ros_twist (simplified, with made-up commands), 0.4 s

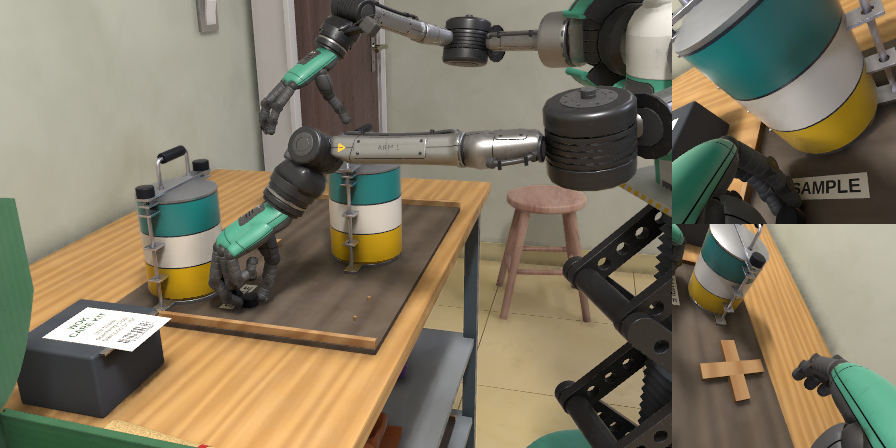R 617 -179 1005, 0 0 -100, 94 35 0, 96, tips 15 -26 115, 22 119 115, 4 120 116, -13 121 113, -28 116 93. L 721 165 846, -1 0 -100, -100 -10 1, 17, tips 15 -30 124, 24 -61 125, 6 -63 125, -10 -40 63, -21 -39 57. Base. Camera 649 1037 1241, -6 -94 -33, -100 8 -5

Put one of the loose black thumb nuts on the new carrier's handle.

right_twist: {linear: {x: 0.000, y: 0.000, z: 0.000}, angular: {x: 0.00, y: 0.00, z: 0.00}}
right_gripper: {position: 0.096}
right_thumb: {thumb_x: 0.000, thumb_y: 0.000, thumb_z: 0.000}
right_index: {index_x: 0.000, index_y: 0.000, index_z: 0.000}
right_middle: {middle_x: 0.000, middle_y: 0.000, middle_z: 0.000}
right_ring: {ring_x: 0.000, ring_y: 0.000, ring_z: 0.000}
right_little: {little_x: 0.000, little_y: 0.000, little_z: 0.000}
left_twist: {linear: {x: -0.047, y: -0.032, z: 0.156}, angular: {x: 0.00, y: 0.00, z: -0.16}}
left_gripper: {position: 0.002}
left_thumb: {thumb_x: 0.000, thumb_y: 0.000, thumb_z: 0.000}
left_index: {index_x: 0.000, index_y: 0.000, index_z: 0.000}
left_middle: {middle_x: 0.000, middle_y: 0.000, middle_z: 0.000}
left_ring: {ring_x: 0.000, ring_y: 0.000, ring_z: -0.007}
left_little: {little_x: -0.001, little_y: -0.001, little_z: -0.005}
cmd_vel: {linear: {x: 0.000, y: 0.000}, angular: {z: 0.000}}
